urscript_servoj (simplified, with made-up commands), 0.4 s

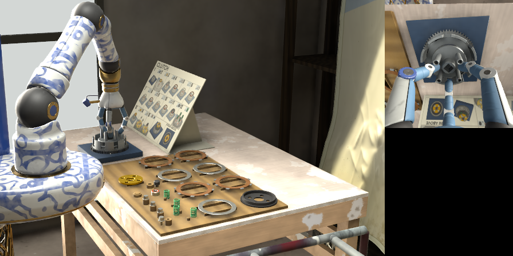R joints -53 45 17 87 -16 51 1, 289 472 84, 0 -2 -100, 26 97 -2, 42, tips 0 -29 146, 25 14 146, -25 14 146. Torso joints 531. Base. Camera 144 -1590 708, 20 94 -29, 98 -21 1
servoj([-0.9189, 0.7859, 0.3043, 1.5194, -0.2852, 0.8938, 0.0095])
rq_move(180)
set_thumb([0.000, -0.029, 0.146])
set_index([0.025, 0.014, 0.146])
set_middle([-0.025, 0.014, 0.146])
set_torso([0.531])
set_base([0.000, 0.000, 0.0000])

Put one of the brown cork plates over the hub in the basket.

servoj([-0.8427, 0.6955, 0.3206, 1.5637, -0.2629, 0.9381, -0.0594])
rq_move(145)
set_thumb([0.000, -0.041, 0.146])
set_index([0.036, 0.021, 0.146])
set_middle([-0.035, 0.021, 0.146])
